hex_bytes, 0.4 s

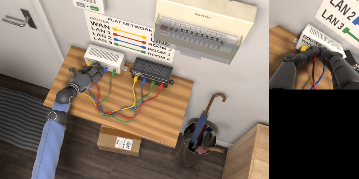R -208 1378 730, 40 44 80, 87 -46 -18, 0, tips 0 -9 175, 15 2 175, -15 19 179. Base. Camera 1432, 0 91 40, 100 0 0

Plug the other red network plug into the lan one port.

82580C87071B9C084BFFF80088A7A480079D7C980078E7BF800800800
